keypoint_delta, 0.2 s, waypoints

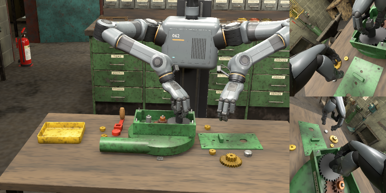R 143 632 1367, 0 100 0, 63 0 -78, 20, tips 17 28 123, 25 65 124, 6 65 124, -13 41 65. L 323 623 1329, 1 100 1, 49 -2 87, 32, tips 16 -22 123, 26 -71 125, 6 -71 124, -13 -40 66. Base. Camera 763, 0 38 93, 100 0 0

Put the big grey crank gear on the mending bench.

R500500500510499487490499512t508551468i497471487m500472484r500500497 L500485494487501497509499497t500500500i500500500m500500500r500499499
